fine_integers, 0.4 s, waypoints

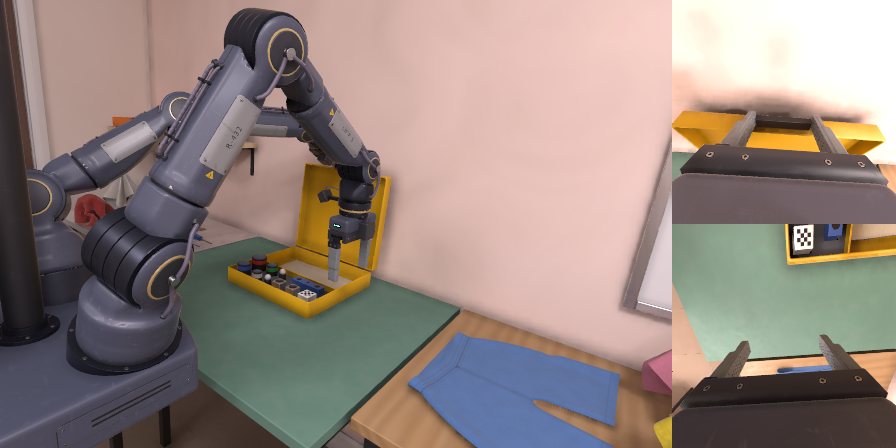R 474 -279 182, 0 0 -100, 100 0 0, 100. L 819 0 353, 87 -1 -50, -1 -100 0, 80. Base. Camera -195 -719 502, 78 57 -27, 60 -79 8
47449,-27874,18194,22211,22214,25,10007,81879,-9,35307,27141,-133,15666,7986,0,0,0

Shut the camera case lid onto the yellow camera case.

47472,-27867,18181,22214,22216,26,10007,81235,13,35362,27163,-139,15643,7517,-10,-4,-1
